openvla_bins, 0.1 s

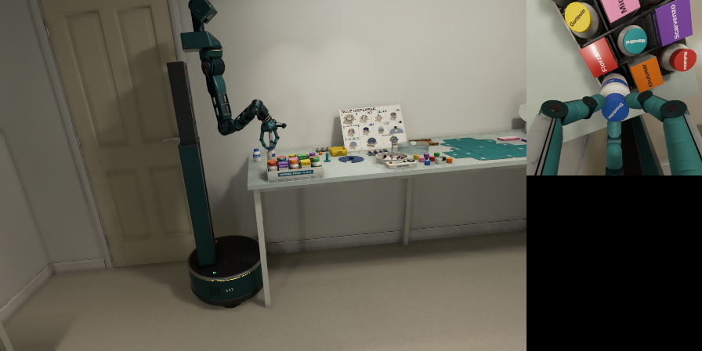R 41 -163 1733, 8 94 32, -80 25 -54, 28, tips 0 -21 152, 21 12 152, -18 11 152. Base. Camera 1396, -9 -95 -31

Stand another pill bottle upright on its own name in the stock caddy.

129 135 131 128 128 128 22 128 128 128 128 128 128 128 128 128 128 128 128
